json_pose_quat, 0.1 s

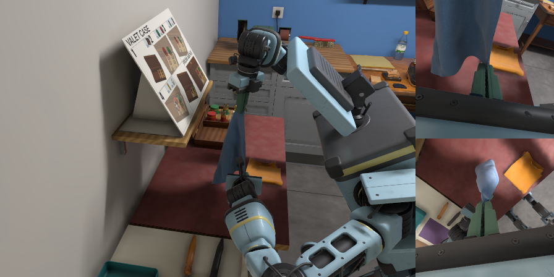R 471 -58 340, 11 0 -99, -62 -79 -6, 2. L 437 -16 107, 0 -93 -36, -100 0 0, 2. Base. Camera 430 918 818, 13 -84 -52, -99 -16 2
{"right": {"position": [0.471, -0.058, 0.340], "rotation": [0.016, -0.944, 0.327, -0.050], "gripper": 0.002}, "left": {"position": [0.437, -0.016, 0.107], "rotation": [0.401, 0.582, -0.583, 0.401], "gripper": 0.002}, "base": [0.000, 0.000, 0.000]}

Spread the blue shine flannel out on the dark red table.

{"right": {"position": [0.469, -0.065, 0.336], "rotation": [0.013, -0.952, 0.304, -0.044], "gripper": 0.000}, "left": {"position": [0.438, -0.003, 0.119], "rotation": [0.363, 0.614, -0.602, 0.360], "gripper": 0.000}}
